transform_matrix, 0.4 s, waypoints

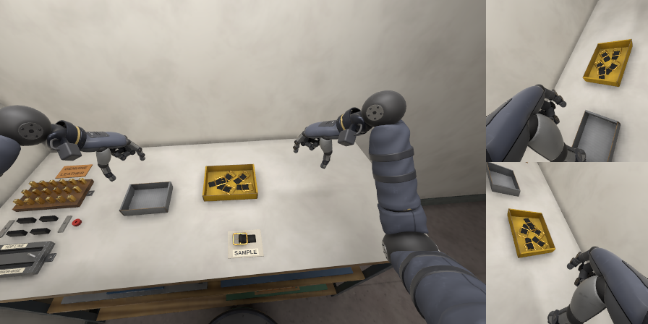R 536 -199 221, 0 0 -100, 70 71 0, 53, tips 15 0 125, 16 93 126, 6 44 74, -10 40 66, -21 39 59. L 496 331 220, 0 0 -100, -82 57 0, 53, tips 15 0 124, 15 -93 125, 6 -44 74, -10 -40 66, -21 -39 60. Base. Head 0 46. Camera 131 0 618, 69 0 -72, 0 -100 0
right matrix: -0.711 0.703 0.003 0.536 0.703 0.711 -0.004 -0.199 -0.005 -0.001 -1.000 0.221; gripper: 0.053; thumb: 0.015 0.000 0.125; index: 0.016 0.093 0.126; middle: 0.006 0.044 0.074; ring: -0.010 0.040 0.066; little: -0.021 0.039 0.059
left matrix: -0.571 -0.821 0.004 0.496 -0.821 0.571 -0.001 0.331 -0.001 -0.004 -1.000 0.220; gripper: 0.053; thumb: 0.015 0.000 0.124; index: 0.015 -0.093 0.125; middle: 0.006 -0.044 0.074; ring: -0.010 -0.040 0.066; little: -0.021 -0.039 0.060
base: 0.000 0.000 0.000
head: 0.001 0.804

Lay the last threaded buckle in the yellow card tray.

done
